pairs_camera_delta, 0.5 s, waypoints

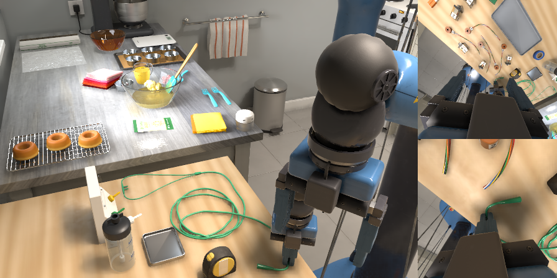R 185 276 887, 0 85 53, -98 -11 18, 4. L 144 124 494, 0 85 53, -83 -30 47, 94. Camera 1536, 0 -85 -53

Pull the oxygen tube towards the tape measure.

R: position x=+0 y=-3 z=-2 grip=+20 | L: position x=+0 y=+0 z=+0
